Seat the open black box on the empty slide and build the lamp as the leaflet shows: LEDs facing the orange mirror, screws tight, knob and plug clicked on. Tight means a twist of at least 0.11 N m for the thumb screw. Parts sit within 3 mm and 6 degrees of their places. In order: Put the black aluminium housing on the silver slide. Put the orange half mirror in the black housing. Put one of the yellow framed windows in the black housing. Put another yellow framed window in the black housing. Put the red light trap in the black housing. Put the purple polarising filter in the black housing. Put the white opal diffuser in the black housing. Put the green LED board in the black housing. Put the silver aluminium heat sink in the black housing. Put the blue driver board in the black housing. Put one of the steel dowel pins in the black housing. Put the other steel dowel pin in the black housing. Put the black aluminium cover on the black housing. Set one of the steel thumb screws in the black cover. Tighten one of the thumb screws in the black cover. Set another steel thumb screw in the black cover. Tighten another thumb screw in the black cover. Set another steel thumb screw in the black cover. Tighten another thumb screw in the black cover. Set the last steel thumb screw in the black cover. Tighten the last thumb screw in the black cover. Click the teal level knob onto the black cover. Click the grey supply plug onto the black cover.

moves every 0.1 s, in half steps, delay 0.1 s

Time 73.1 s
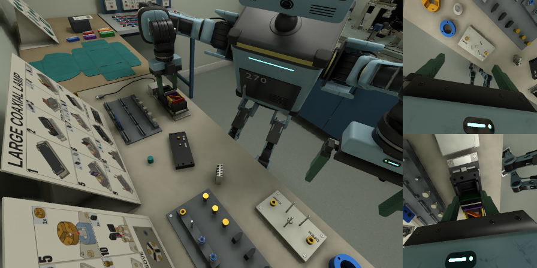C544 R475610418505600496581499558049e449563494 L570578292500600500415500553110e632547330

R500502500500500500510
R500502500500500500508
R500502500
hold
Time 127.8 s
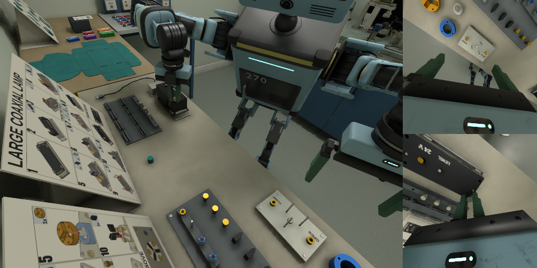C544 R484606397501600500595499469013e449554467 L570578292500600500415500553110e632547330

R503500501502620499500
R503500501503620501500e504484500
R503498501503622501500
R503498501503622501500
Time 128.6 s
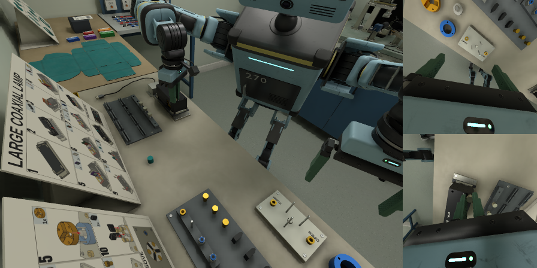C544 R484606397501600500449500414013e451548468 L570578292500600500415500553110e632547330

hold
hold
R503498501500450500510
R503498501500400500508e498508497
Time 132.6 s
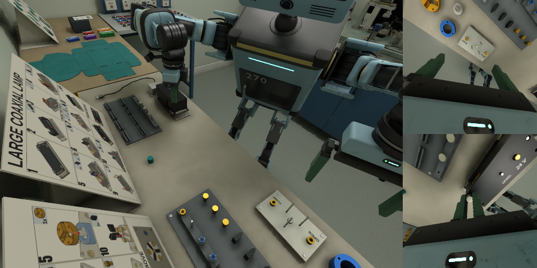C544 R484606397501600500512500599013e448558466 L570578292500600500415500553110e632547330

R501500502500620500500e504484502
R501500502503620501500
R501500502503620501500
R501500502503622501500
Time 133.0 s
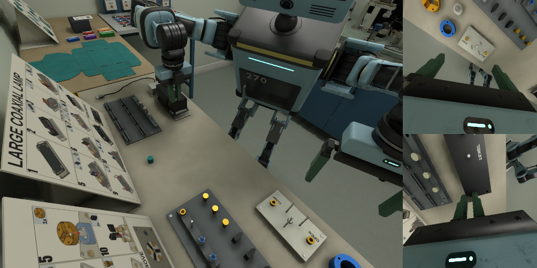C544 R484606397501600500590499543013e449555467 L570578292500600500415500553110e632547330

R501500502500622500500e504486502
R503500501500620500500
R503500501503620501500
R503500501502620499500e504484500
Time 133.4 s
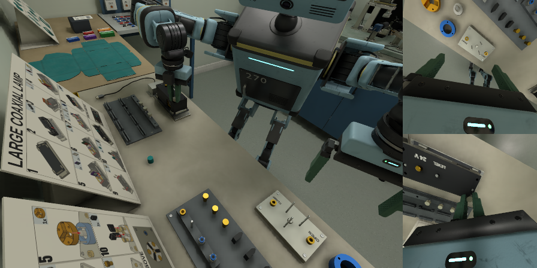C544 R484606397501600500590499456013e449553467 L570578292500600500415500553110e632547330

R503500501500620500500
R503500501501620502500
R503500501502622499500e504486500
R503500501502622499500
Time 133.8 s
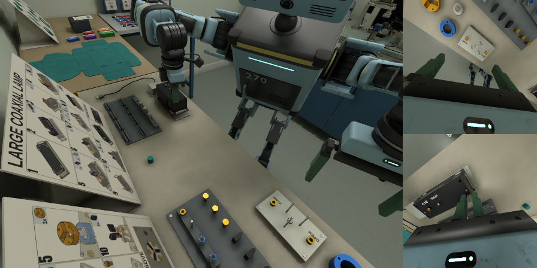C544 R484606397501600500522500402013e450551467 L570578292500600500415500553110e632547330

R503500501502620499500
R503500501502614499510
R503500501502540499508
R503500501500446500500
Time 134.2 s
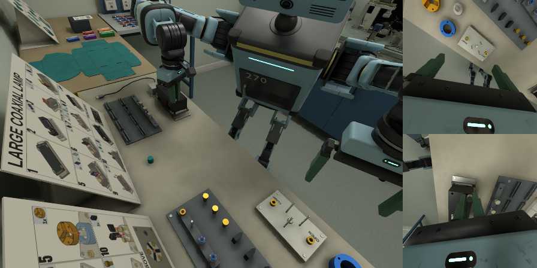C544 R484606397501600500438501421016e451549468 L570578292500600500415500553110e632547330

R500500500500392500500
R500500500500380500500
R499500498500380500500
R500500500500378500500
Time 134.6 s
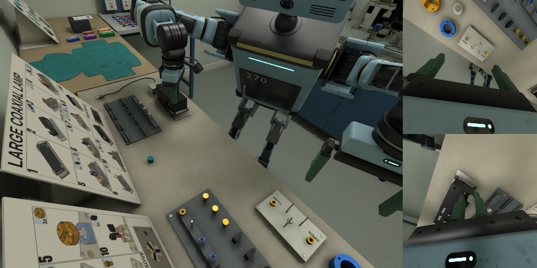C544 R484606398501600500494501400021e450552467 L570578292500600500415500553110e632547330

R500500500499378498500
R500500500499380498500e497512499
R498500501500380500500
R500500500500380500500e500506496
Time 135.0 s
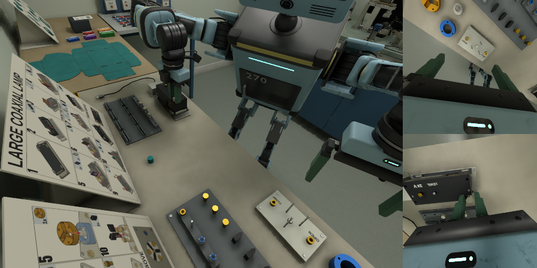C544 R484606397502600500567499425021e449555467 L570578292500600500415500553110e632547330

R500500500499384498500
R500500500499386498500e500502500
R500500500499386498500
R500500500500384500500e499504498
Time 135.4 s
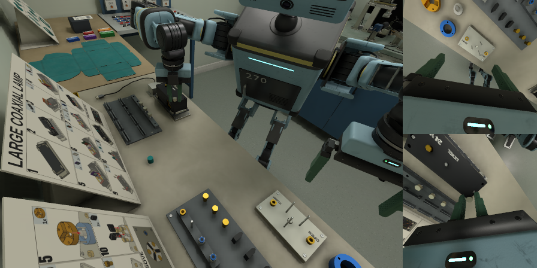C544 R484606398501600501599499514021e449557466 L570578292500600500415500553110e632547330

R500500500500380500500
R500500500499380498500e498506501
R500500500499380498500
R500500500499380498500
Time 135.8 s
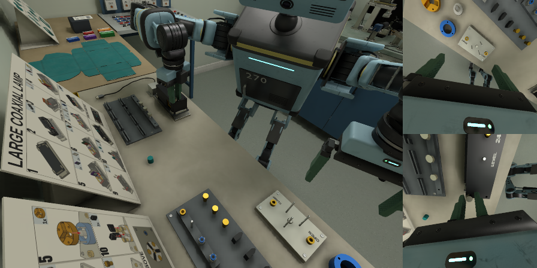C544 R484606397501600501552499585021e448558466 L570578292500600500415500553110e632547330

R500500500500378500500e499506498
R500500500500378500500
R500500500499380498500
R500500500499380498500e499510498
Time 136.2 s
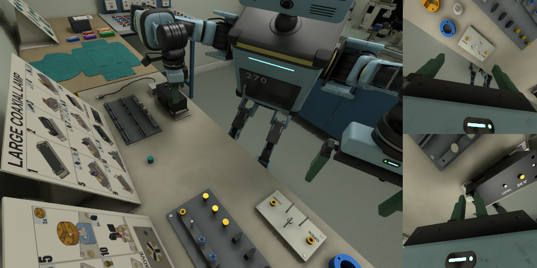C544 R484606397501600501466500594021e448560466 L570578292500600500415500553110e632547330

R498500501500380500500
R500500500500382500500
R500502500500386500500e498506501
R500500500499386498500
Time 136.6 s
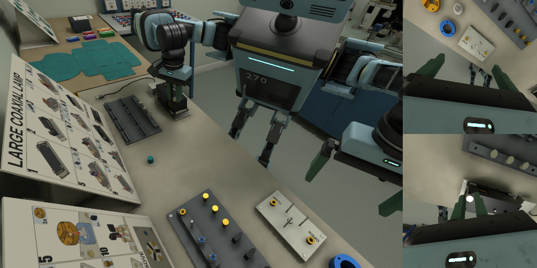C544 R484606398501600501405501533021e448563465 L570578292500600500415500553110e632547330

R500498500500406500500
R500500500500452500500
R500502500500486500500
hold
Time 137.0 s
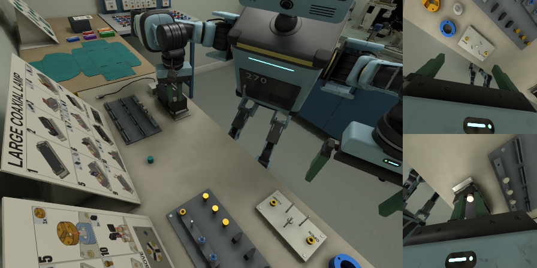C544 R484606397501600500405501470021e448564465 L570578292500600500415500553110e632547330

R500500500
R500500500500524500479
R500500500500570500500e503488501
R500500500500604500500
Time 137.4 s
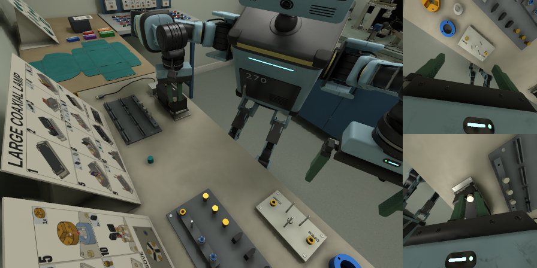C544 R484606398501600500403501476019e448564465 L570578292500600500415500553110e632547330

R503500501501618502500
R502500499501620502500e502488499
R500500500500620500500
R500500500500620500500
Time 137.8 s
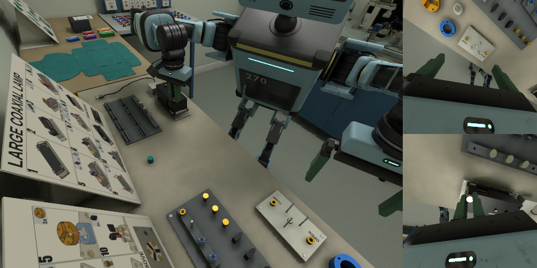C544 R484606397501600501416500555013e448561465 L569578292500600500415500553110e632547330

R501498502500618500500e502488503
R501498502500618500500
R501498502501620502500
R500500500503620501500e502490499
